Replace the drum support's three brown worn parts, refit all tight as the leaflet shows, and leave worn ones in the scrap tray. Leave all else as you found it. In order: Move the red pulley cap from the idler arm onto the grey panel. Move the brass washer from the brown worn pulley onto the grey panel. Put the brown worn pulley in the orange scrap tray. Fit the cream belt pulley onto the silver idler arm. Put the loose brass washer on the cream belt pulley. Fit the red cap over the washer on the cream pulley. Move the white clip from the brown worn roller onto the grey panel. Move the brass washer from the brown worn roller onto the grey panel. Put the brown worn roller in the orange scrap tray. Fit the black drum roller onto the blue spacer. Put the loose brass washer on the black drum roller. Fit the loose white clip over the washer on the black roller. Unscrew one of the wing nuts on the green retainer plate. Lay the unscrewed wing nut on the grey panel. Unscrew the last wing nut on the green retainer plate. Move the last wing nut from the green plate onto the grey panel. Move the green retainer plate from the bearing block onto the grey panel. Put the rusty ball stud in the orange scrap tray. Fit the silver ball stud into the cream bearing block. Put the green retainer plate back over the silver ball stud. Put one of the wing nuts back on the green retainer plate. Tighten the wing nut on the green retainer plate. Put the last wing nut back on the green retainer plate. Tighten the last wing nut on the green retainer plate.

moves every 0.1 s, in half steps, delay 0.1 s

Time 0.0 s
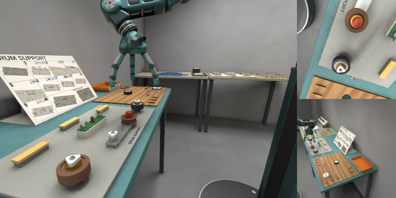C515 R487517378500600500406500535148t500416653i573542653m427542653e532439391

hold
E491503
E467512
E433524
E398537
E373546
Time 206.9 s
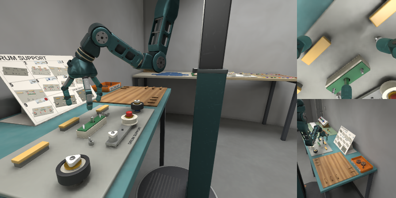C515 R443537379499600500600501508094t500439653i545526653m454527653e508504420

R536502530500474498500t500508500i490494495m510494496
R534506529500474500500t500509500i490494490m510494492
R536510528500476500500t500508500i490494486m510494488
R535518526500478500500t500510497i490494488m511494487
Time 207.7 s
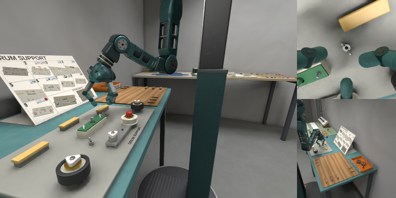C515 R455545388500600500593500536042t500465641i523514637m477513637e523506433

R498530499t500508496i498499500
R500516500500500500500t500506499
Rt500495503i498499499m503499499
Rt500497501i494496497m506497497
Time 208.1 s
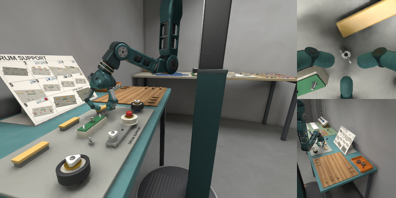C515 R455549388500600500593500536034t500473638i521512636m479512637e524506433

Rt500503499i499500500m500500499
R500502500m498501501
R498512500502498500500
R496522501
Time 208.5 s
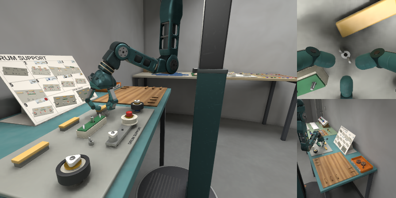C515 R455550388500600501593500537031t500475637i520512636m479512636e524506433

R496528501500498500500
R498530500
R500526502
R500520502
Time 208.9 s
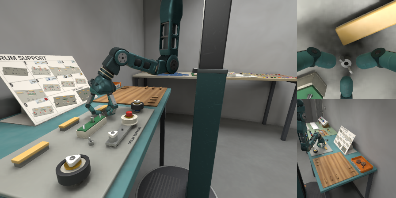C515 R455555389500600500593500537031t500476637i520512636m479512637e524506434

R500512500
hold
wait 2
Rt500505500i496498500m505497500
hold
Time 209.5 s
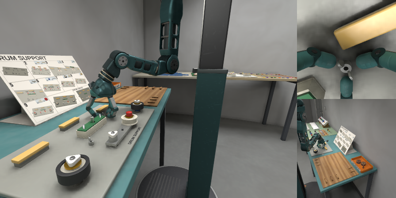C515 R455557389500600500593500537031t500476637i520512636m479512637e524506434

Ri496498500
Rt500504500i496498500m505497500
Rt500504500i496498500m505497500
Rt500504500i496498500m505497500
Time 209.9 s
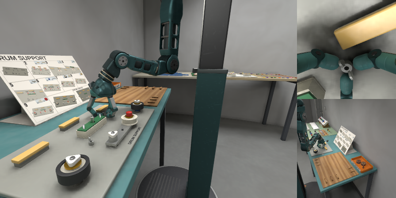C515 R455557388500600500593500537019t500482637i516509636m485509637e524506434

Rt500504500i496497500m505497500
Rt500505500i500500499m502499500
Rt500505499i500500499m500500499
Rt500501499i498499499m502499499
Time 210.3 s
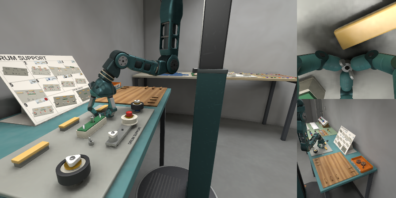C515 R455557388500600500593500537012t500486638i514508637m489507638e524506434

Rt500501498i494497497m505497497
Rt500503497i491495495m508496495
Rt500505496i491495494m508496494
Ri492495495m507496495
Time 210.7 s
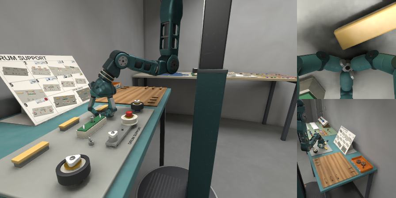C515 R455557389500600500593500537011t500486637i513508637m490506637e524506434

R500492500
R500476500
R501454496500502500500
R501434487500504500500
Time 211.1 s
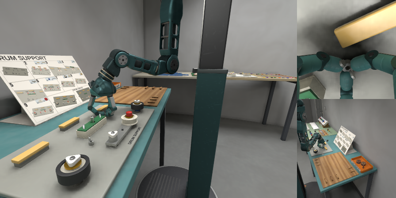C515 R455554388500600500593500537010t500487636i513508636m490506636e524506433

R499438463500506500500
R499462430500510498500
R500486419501512498500
R501496432502510500500
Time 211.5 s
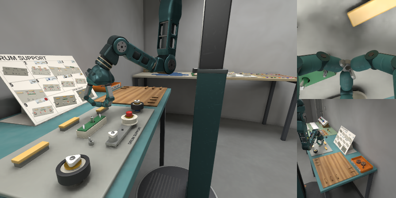C515 R455544379500600500595500532010t500487636i513508636m490506636e517505426

R499498457500506500500
R499498482
hold
hold
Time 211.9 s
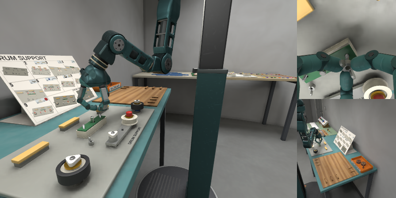C515 R455543371500600501596500528010t500487636i513508636m490506636e514505423

hold
R501512498503500497500
R501522496507500494500
R501520496505500495500
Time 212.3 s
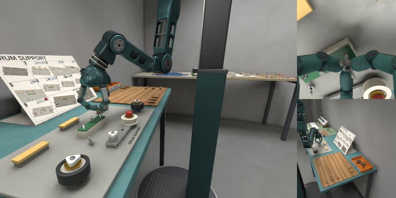C515 R455546371502600503596497528010t500487636i513508636m490506636e513505422

R500512498
R500508502
R500508502m507497496
R500510502m507497496
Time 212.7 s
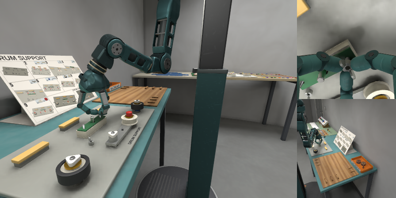C515 R455547371503600503596496528010t500487636i513508636m490506636e513505422

R500510500m507497496
R500508500m507498495
Rm507498496
Rm507498496
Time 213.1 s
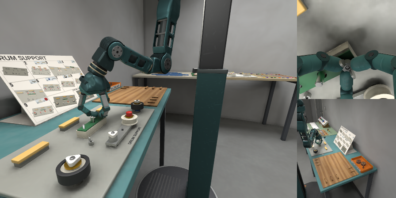C515 R455549371503600503596496528010t500487636i513508636m490506636e513505422

Rm507498496
Rt500503498i494496496m505498497
Rt500501499i498499499m502499499
R500502500t500499500i501500500m499500500
Rt500499500m499501500
Rt500498500i502501500m498501500
R499498504497500503500t500497500i502501500m498501500
R500494506493500506500t500494500i505503500m494504500
R499494504t500487500i509505500m489506500
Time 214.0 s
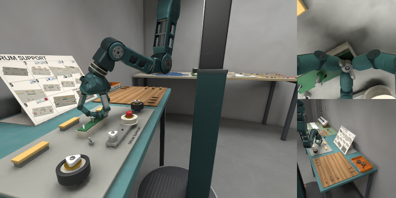C515 R455549371501600501596499528018t500482637i517510637m487507637e515505423

R499494502t500483501i510506500m488507500
Rt500487499i506504500
R503496497t500497500m495503500
R518498483t500503500
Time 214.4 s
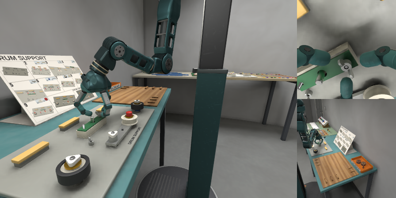C515 R455548371501600500596499528044t500467636i525515637m476514637e515505424

R532500473t500504500
R522500497500500502500
R502500531
R486500551
